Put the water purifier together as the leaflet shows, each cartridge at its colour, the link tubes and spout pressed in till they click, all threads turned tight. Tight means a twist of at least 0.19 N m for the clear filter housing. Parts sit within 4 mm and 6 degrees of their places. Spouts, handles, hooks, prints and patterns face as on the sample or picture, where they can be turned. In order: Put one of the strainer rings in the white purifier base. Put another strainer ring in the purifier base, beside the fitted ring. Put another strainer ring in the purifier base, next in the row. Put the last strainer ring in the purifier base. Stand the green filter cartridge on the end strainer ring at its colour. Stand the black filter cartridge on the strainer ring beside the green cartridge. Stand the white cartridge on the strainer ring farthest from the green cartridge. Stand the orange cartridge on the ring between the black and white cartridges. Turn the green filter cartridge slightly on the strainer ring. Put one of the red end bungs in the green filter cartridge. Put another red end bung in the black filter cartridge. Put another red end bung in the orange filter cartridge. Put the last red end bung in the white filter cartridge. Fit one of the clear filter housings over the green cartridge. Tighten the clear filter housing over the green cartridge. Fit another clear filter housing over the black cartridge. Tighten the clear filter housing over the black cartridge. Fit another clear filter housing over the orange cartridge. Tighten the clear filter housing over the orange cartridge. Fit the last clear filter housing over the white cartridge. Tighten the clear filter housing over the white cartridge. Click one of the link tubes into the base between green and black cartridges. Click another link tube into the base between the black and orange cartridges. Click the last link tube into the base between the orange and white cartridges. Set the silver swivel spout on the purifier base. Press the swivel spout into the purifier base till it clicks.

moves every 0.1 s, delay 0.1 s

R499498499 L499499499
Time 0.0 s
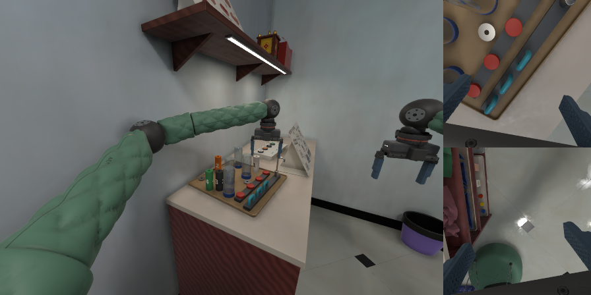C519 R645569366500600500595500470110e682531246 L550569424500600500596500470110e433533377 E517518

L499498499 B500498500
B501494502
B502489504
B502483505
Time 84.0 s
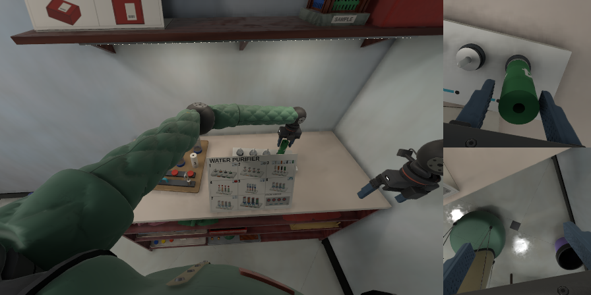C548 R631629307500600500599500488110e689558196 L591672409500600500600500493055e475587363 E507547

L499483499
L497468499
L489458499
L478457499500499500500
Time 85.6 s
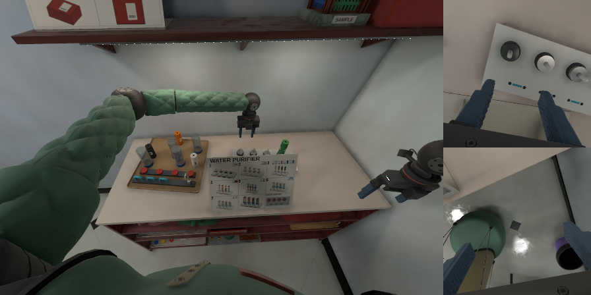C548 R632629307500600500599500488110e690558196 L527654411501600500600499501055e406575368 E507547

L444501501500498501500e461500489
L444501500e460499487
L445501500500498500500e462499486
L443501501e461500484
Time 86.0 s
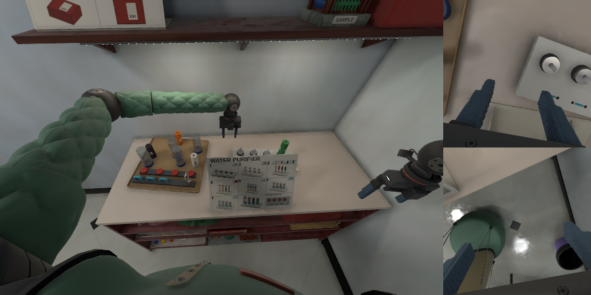C548 R633629307500600500599500488110e690558195 L503655411500600500600500504055e386574361 E507547

L444501501499498500500e463499483
L445501501499498500500e466499483
L445501500500498500500e467498482
L444501501e465498479
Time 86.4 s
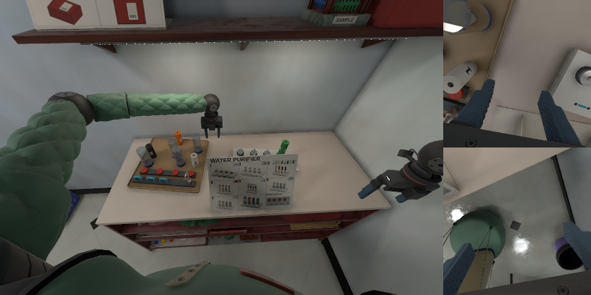C548 R633629307500600500599500488110e691558196 L479656412500600500600500507055e368572352 E507547

L446500501500498500500e469497480
L443501501e470498479
L444501500500498500500e471498478
L445501500500498500500e473498478
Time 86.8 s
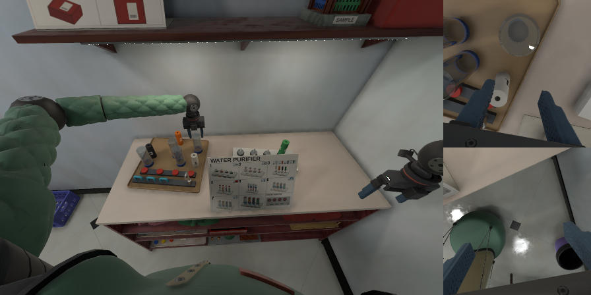C548 R633629308500600500599500488110e691558196 L456657413500600500600500509055e352571342 E507547

L444501501500498500500e474497478
L445501501e477498479
L444501501500498501500e477499477
L444501500e479497478
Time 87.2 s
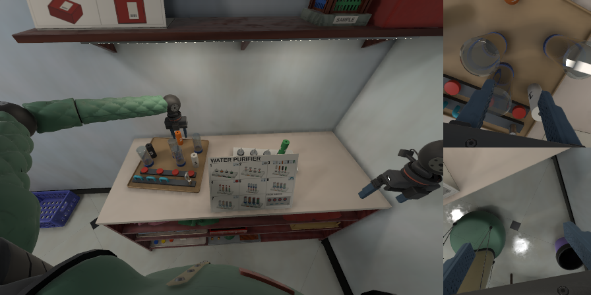C548 R633628308500600500599500488110e691558196 L432658414500600500599500512055e340569330 E507547

L445502501500498500500e481497479
L444502501500498500500e481497478
L445503501500498500500e484499480
L445506501500498500500e486498482
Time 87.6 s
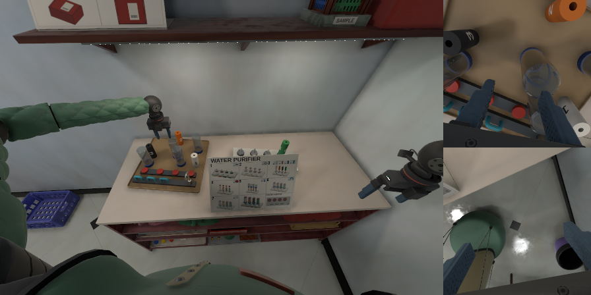C548 R634629308500600500599500488110e691558196 L409659415500600500599500515055e331567319 E507547

L448512500500498500500
L451520500500497500500
L466525500
L480526500501499501500
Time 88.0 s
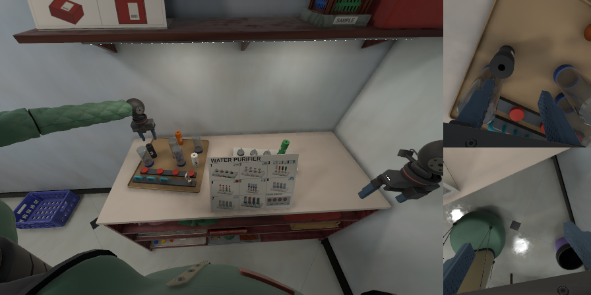C548 R634629308500600500599500488110e691558196 L388666415501600499598500518055e326568313 E507547

L493516500
L499504499
hold
hold
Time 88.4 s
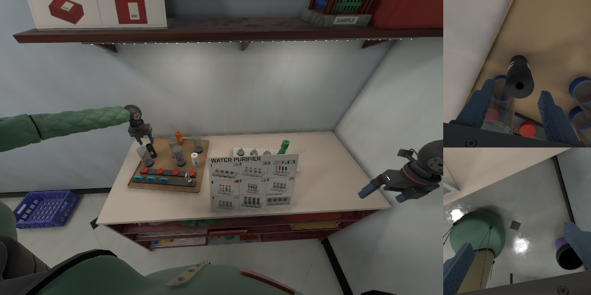C548 R634629308500600500599500488110e691558196 L385672415500600500598500518055e327570313 E507547

hold
hold
L501499499
hold
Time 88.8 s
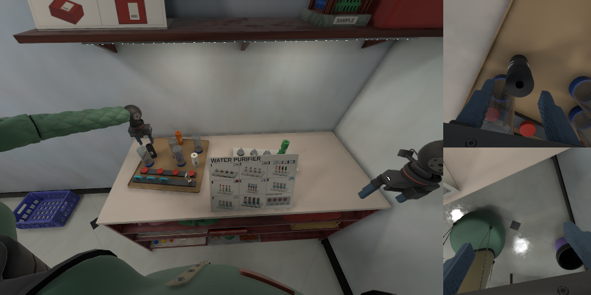C548 R634629308500600500599500488110e691558196 L385672416500600500598500518055e327570313 E507547

L501499499
hold
hold
hold
L500508499
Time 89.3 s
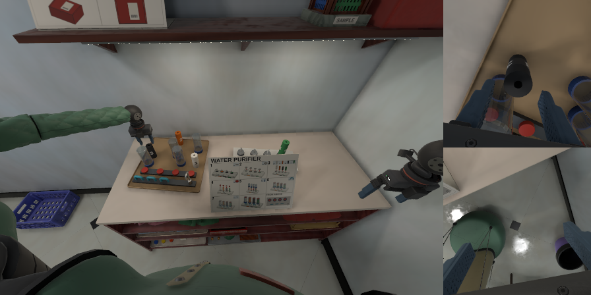C548 R634629308500600500599500488110e691558196 L385672415500600500598500518055e327570313 E507547

L501517500
L500523500
L499522500e509508511
L500519499
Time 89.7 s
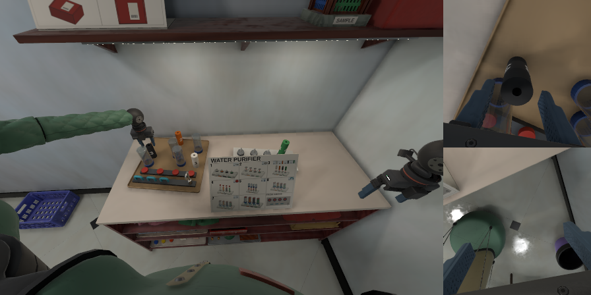C548 R634629308500600500599500488110e691558196 L385680416500600500598500518055e329573315 E507547

L500512499
L499506498
L500501498
hold
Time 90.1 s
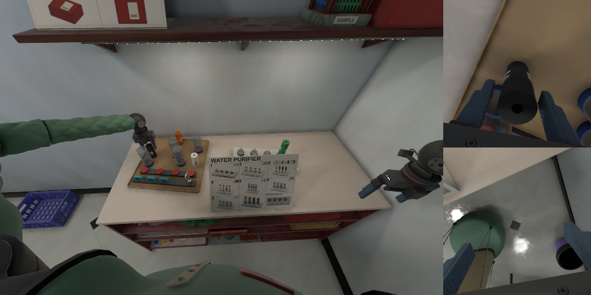C548 R634628308500600500599500488110e691558196 L385685416500600500598500518055e329574316 E507547

hold
L500499499500500500470
hold
hold
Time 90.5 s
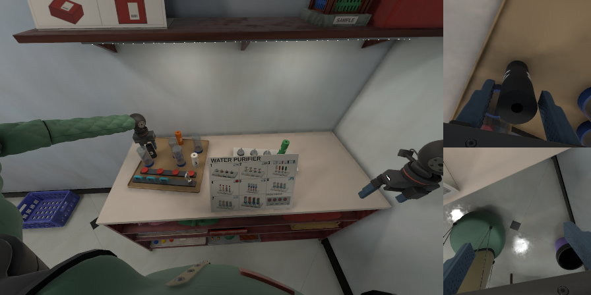C548 R634628308500600500599500488110e691558196 L385685416500600500598500518053e330574316 E507547

hold
hold
hold
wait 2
L499483499
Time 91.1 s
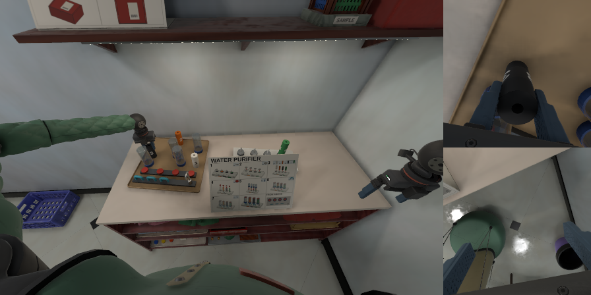C548 R634628308500600500599500488110e691558196 L385685415500600500598500518038e330574316 E507547

L499466499
L500452500
L502446499e495482497
L507443499500501500500e497483499
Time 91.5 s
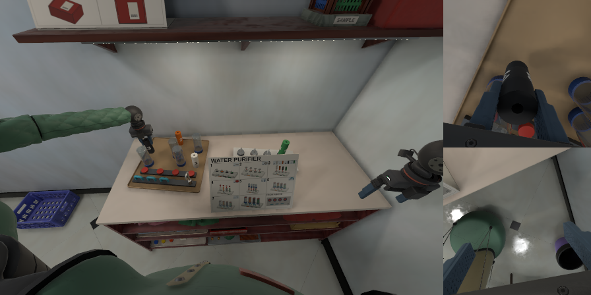C548 R634628308500600500599500488110e692558196 L386667415500600501598500518038e326568312 E507547

L516446499499502500500e501486504
L528453499499503500500e506489511
L538462499500503500500e510493516
L547470498500503500500e514496521
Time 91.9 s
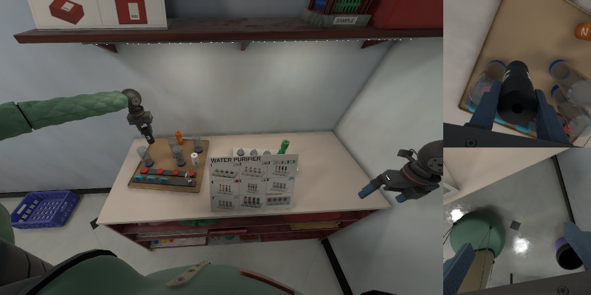C548 R634629308500600500599500488110e692558196 L397648416500600500599500515038e327563314 E507547

L552477498500504500500e519496527
L554484497500504500500
L555488497500504500500
L555494497500504499500
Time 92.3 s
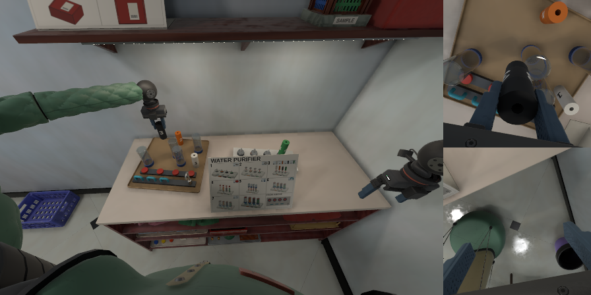C548 R634629308500600500599500488110e691558196 L420640415499600500600501509038e334562324 E507547

L556496498500504499500e530504533
L556498498500504500500e533504534
L556499498500503500500e535505534
L557502497500503499500e536505533
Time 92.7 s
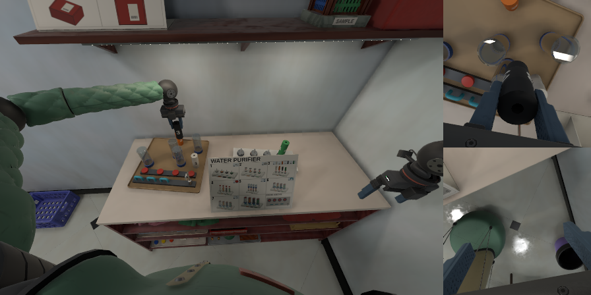C548 R633629308500600500599500488110e691558196 L444640414499600500600501503038e346564337 E507547

L555502497500503499500
L555503497500503500500
L553504498500502500500
L554504498500503499500e543508528
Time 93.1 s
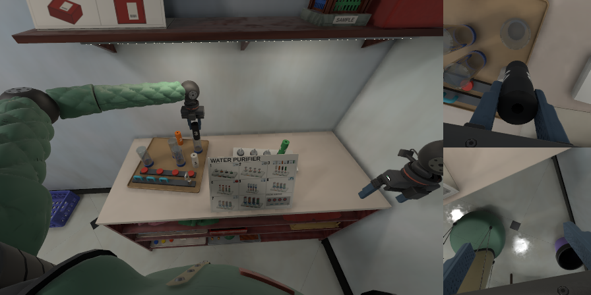C548 R633629308500600500599500488110e691558196 L468642413499600500600501499038e361566349 E507547

L554503498501503499500e544504527
L554503497501503500500
L555503497500503500500
L555503497500502500500
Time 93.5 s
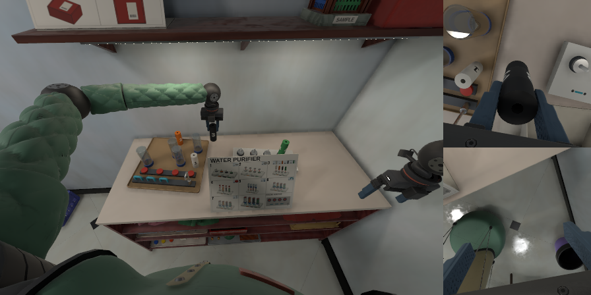C548 R633629307500600500599500488110e690558195 L492644413499600500600500495038e379568359 E507547

L555504498500502500500e552506521
L555504498501503499500e553505519
L554503498501503499500e553508516
L554503497500503500500e555509514
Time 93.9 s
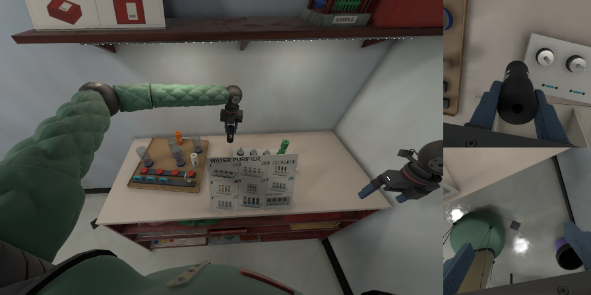C548 R633629307500600500599500488110e690558195 L516647412500600500600500491038e399570367 E507547

L555503497500503500500e559508513
L555503498501503500500e559508510
L554504498501503499500e558510507
L555504497500503499500e561509505
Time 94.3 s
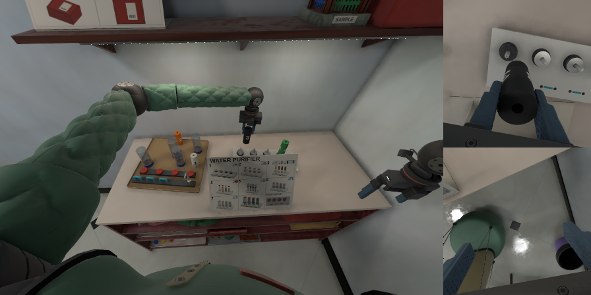C548 R632629307500600500599500488110e690558196 L540649412499600500599501487038e421573371 E507547

L555504497500503500500e562508502
L553506498501503500500e561509499
L551512497501503499500e562512497
L537518498501502499500
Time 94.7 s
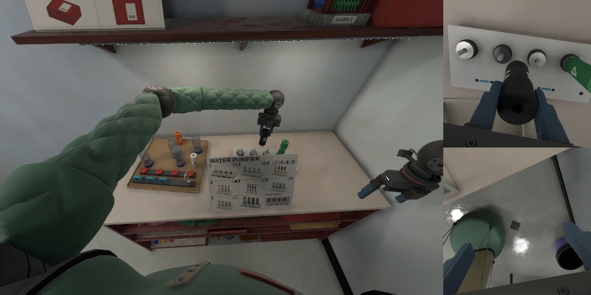C548 R632629307500600500599500488110e689558196 L564653411499600500598501482038e445576371 E507547

L521521499501502499500
L508515499
L500504499500500500500
L498497499
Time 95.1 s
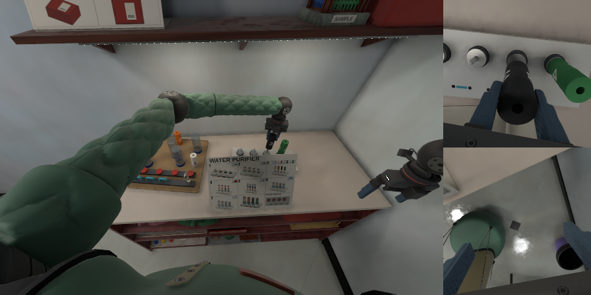C548 R631628307500600500599500488110e689558196 L570659411500600500598500481038e451580370 E507547

hold
hold
hold
hold
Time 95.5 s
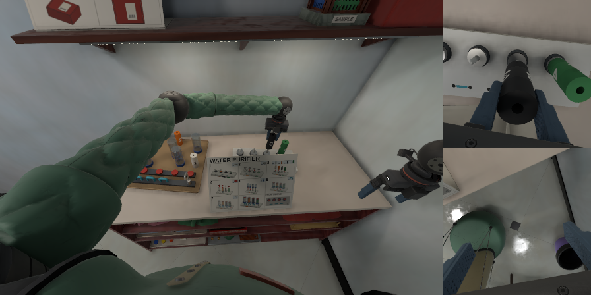C548 R632629307500600500599500488110e689558196 L570659411500600500598500481038e452580370 E507547

L498498500
hold
hold
hold
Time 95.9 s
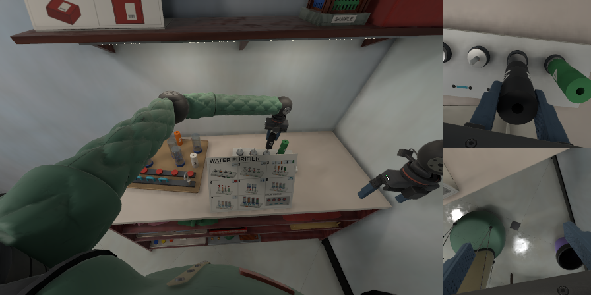C548 R632628307500600500599500488110e689558196 L570659411500600500598500481038e451580370 E507547

hold
L499504498
L498510499500500499500
L498511499
L499509499
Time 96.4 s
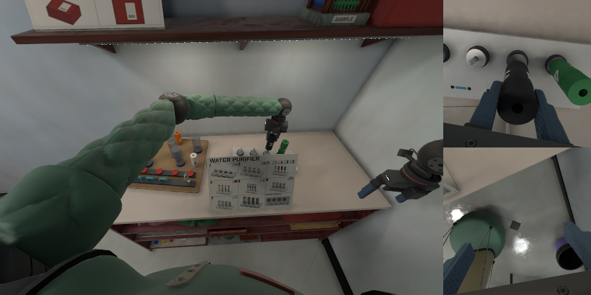C548 R632629307500600500599500488110e689558196 L569662411500600500598500481038e451582370 E507547

L499511499
L499514499
L498516498e513510496
L498517498
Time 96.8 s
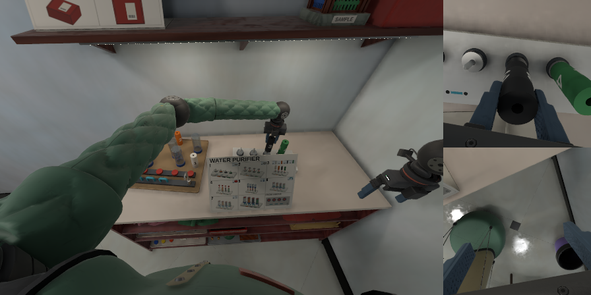C548 R632629307500600500599500488110e690558196 L570667411501600500598499481038e452585369 E507547

L498514498
L498512498
hold
hold
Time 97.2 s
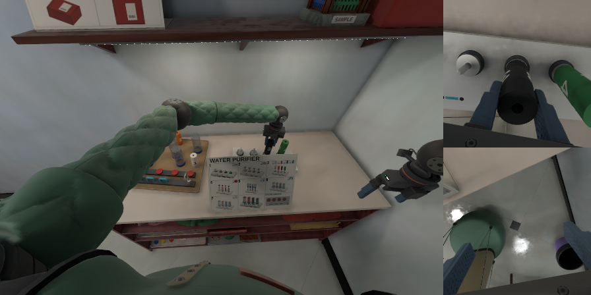C548 R632629308500600500599500488110e689558196 L570672411501600500598499481038e453587368 E507547

hold
L498500498500500500517
L498498498
hold
hold
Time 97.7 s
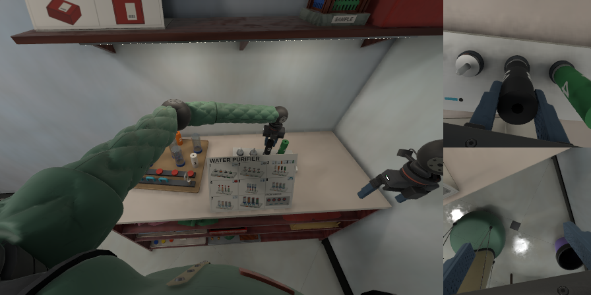C548 R632629307500600500599500488110e689558196 L570672411501600500598499481050e452587368 E507547

hold
hold
hold
hold
L499484499
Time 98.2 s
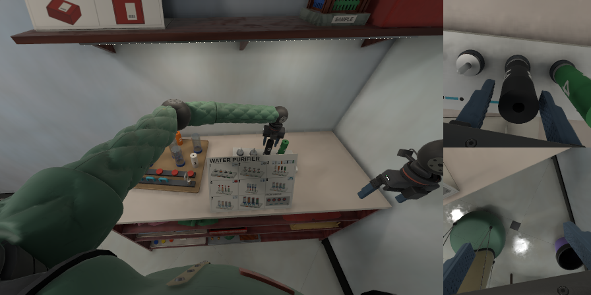C548 R632629307500600500599500488110e689558196 L570672411501600500598499481055e452587368 E507547

L498468499
L489457498e494479506
L478458496500499500500
L462470495
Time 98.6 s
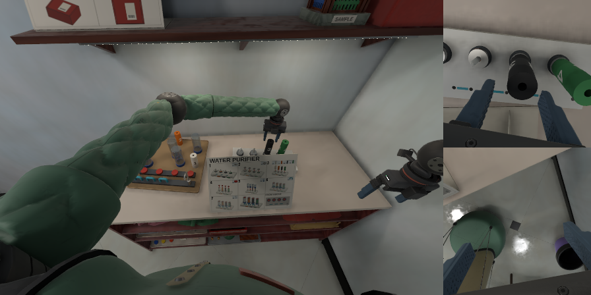C548 R632629307500600500599500488110e689558196 L565657410501600501598500481055e445578371 E507547

L450485492499498500500
L443498492e455499500
L444503492500498500500e456499498
L445505492e455502495
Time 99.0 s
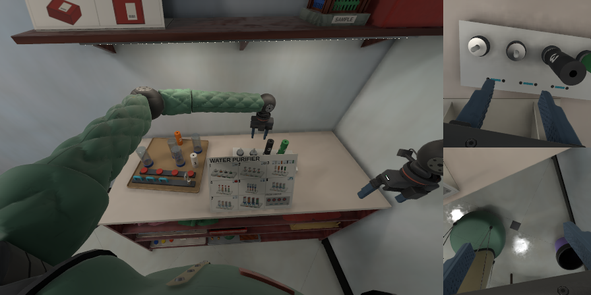C548 R632628307500600500599500488110e690558196 L544654407501600500599499484055e423576371 E507547

L445505491499499501500e456503493
L444505491499498501500e456503491
L445505491e456502489
L445505492500499500500e456503487
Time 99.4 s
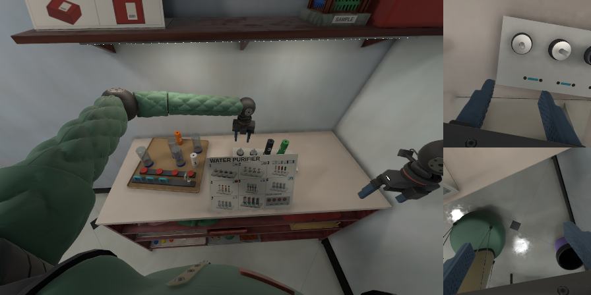C548 R632629307500600500599500488110e690558196 L520657404500600500599500486055e401576367 E507547

L444505492500498500500e457501486
L444505492e457500484
L445504492e459499483
L446505492499499500500e460500481
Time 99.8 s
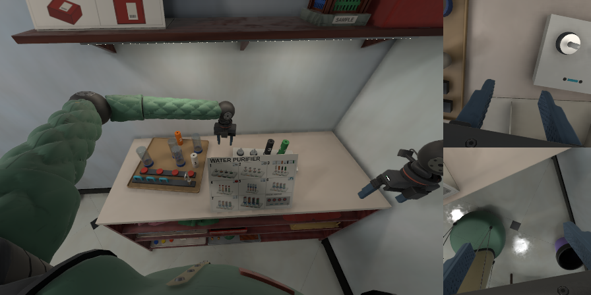C548 R633629307500600500599500488110e690558196 L497660401500600500599500488055e380575359 E507547

L446505492500498500500e462500480
L444505492500498500500e462499478
L445506492e464500477
L445509492500498500500e466501476
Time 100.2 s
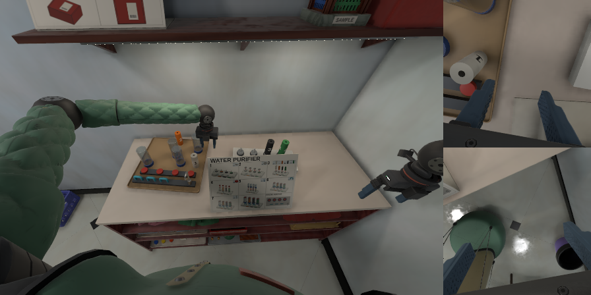C548 R633629308500600500599500488110e691558196 L474663398500600500600500490055e362574348 E507547

L449514492e470502477
L463520494500498500500
L476523496
L490515498
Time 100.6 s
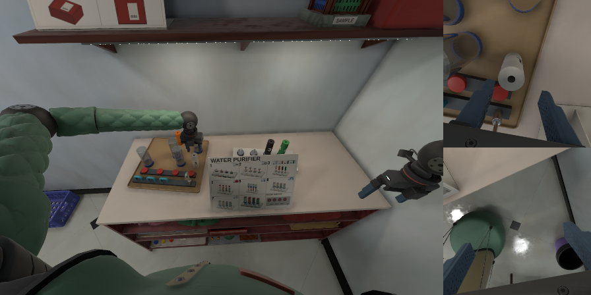C548 R633629308500600500599500488110e691558196 L458671396501600500600499493055e351576340 E507547

hold
hold
L499498499
L498500499
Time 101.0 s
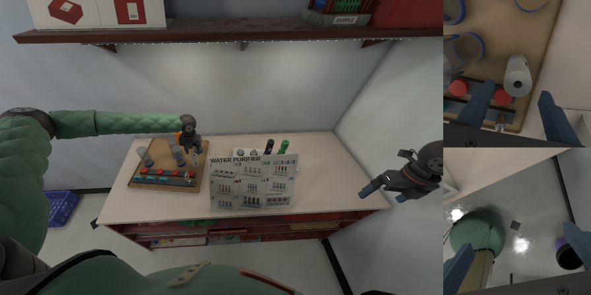C548 R633629308500600500599500488110e691558196 L457672396500600500600500493055e351577339 E507547

L499508499
L500517499
L500521500
L500521500
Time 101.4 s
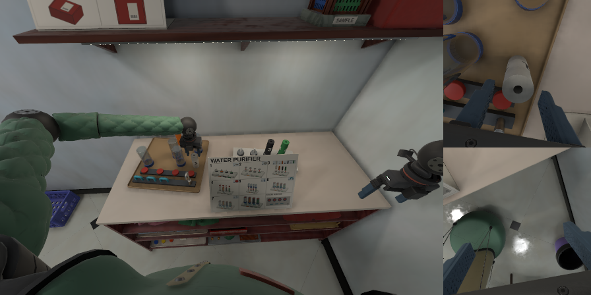C548 R633629308500600500599500488110e691558196 L458679396500600500600500493055e352580340 E507547

L499519499e509508505
L499513499500500500500
L499506499
hold
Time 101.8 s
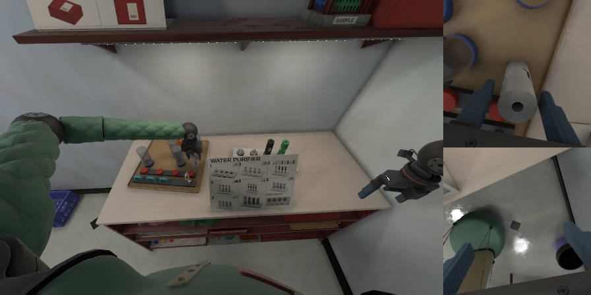C548 R633629308500600500599500488110e691558196 L458685396500600500600500493055e354582340 E507547

L499499499
hold
L499499499500500500470
hold
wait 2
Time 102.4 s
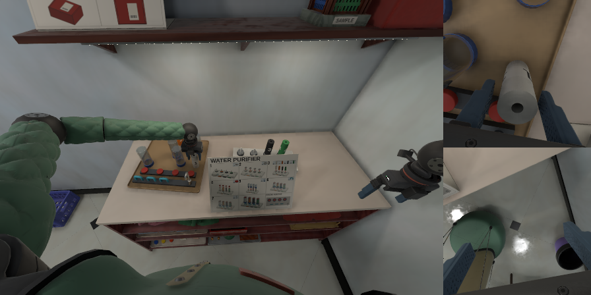C548 R633629308500600500599500488110e691558196 L458685396500600500600500493039e354582340 E507547

hold
hold
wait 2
L501484500500501500500
L506469501500503500500
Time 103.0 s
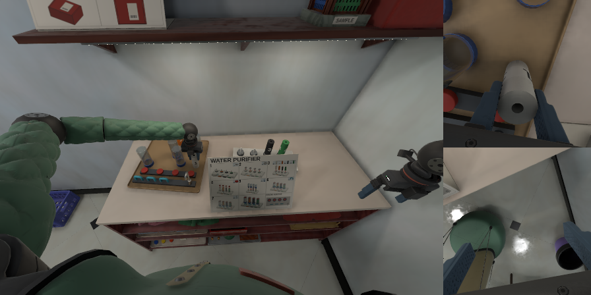C548 R633629308500600500599500488110e691558196 L458683396500600500600500492037e354581340 E507547

L519461504500505500500
L533463507500507500500e524488522
L544469511500508500500e535491528
L548476513500508500500e541495529
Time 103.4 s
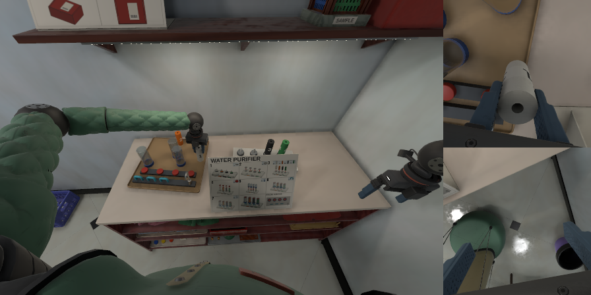C548 R633629308500600500599500488110e691558196 L471668399500600500598500483037e362576348 E507547

L550481513500508500500e544498528
L551483512500508500500e547501527
L551484512500507499500e550501526
L549484512500506499500e548498523
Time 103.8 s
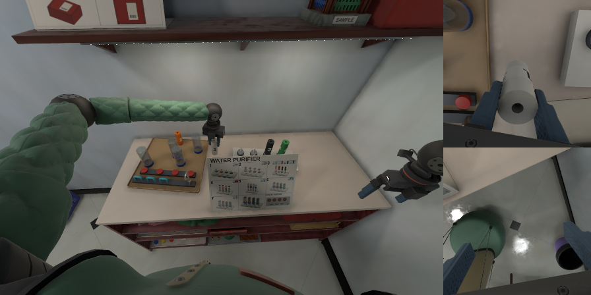C548 R633629307500600500599500488110e690558196 L493661405500600499596500472037e379575358 E507547

L551483513501507500500e551498522
L551485512501507500500e553500520
L551488512500508499500e555501518
L549492512500509499500e554502515
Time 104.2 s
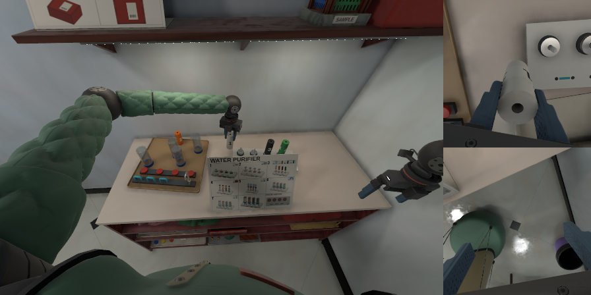C548 R633629307500600500599500488110e690558196 L516655411500600499592500461037e400573367 E507547

L538504509501508500500
L524513506501506500500
L509511502
L501503500
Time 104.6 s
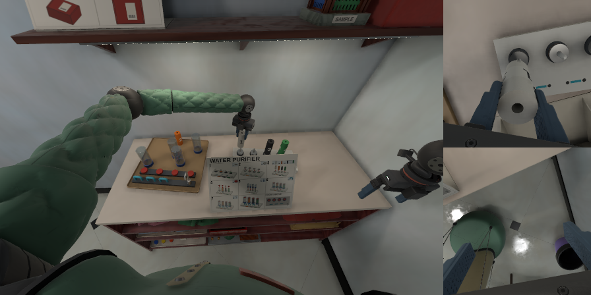C548 R632629307500600500599500488110e689558195 L527659414500600499588500453037e411576369 E507547

hold
hold
L500505499
L500511499
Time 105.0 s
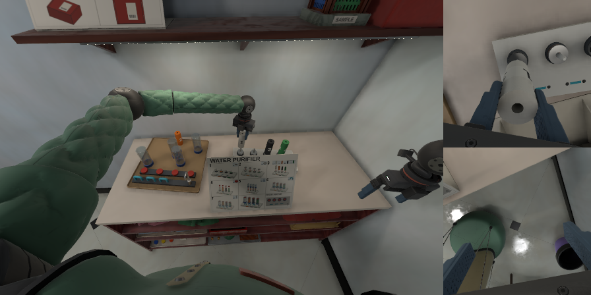C548 R632629307500600500599500488110e690558196 L528660414500600500588500453037e412576369 E507547

L499512499
L498509500
L498510499
L499513498
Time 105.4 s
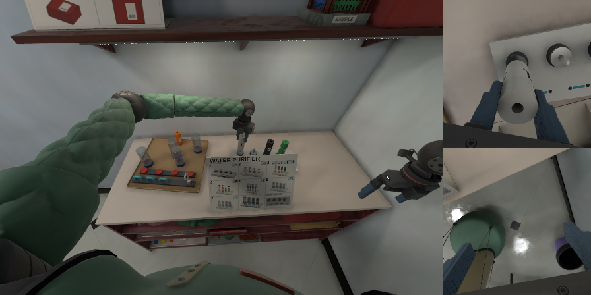C548 R632629307500600500599500488110e690558196 L528665414500600500588500453037e413579369 E507547

L499517498e512510500
L498518499
L498515499
L498513498
